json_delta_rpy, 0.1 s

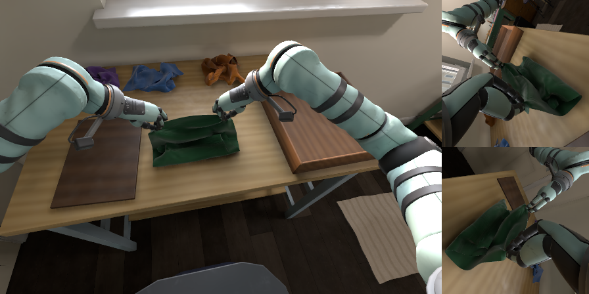R 535 -111 102, 31 1 -95, 4 100 3, 0, tips 13 35 103, 18 44 105, 3 45 104. L 527 73 101, 31 -2 -95, -3 100 -3, 0, tips 13 -35 103, 18 -46 105, 4 -45 104. Base. Camera 202 -16 488, 52 -14 -84, -18 -98 5

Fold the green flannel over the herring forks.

{"right": {"position": {"x": -5.7, "y": -0.8, "z": 0.3}, "rotation": {"roll": -0.3, "pitch": -0.7, "yaw": -0.1}}, "left": {"position": {"x": -5.9, "y": 0.1, "z": 0.6}, "rotation": {"roll": -0.2, "pitch": -1.1, "yaw": 0.1}}}
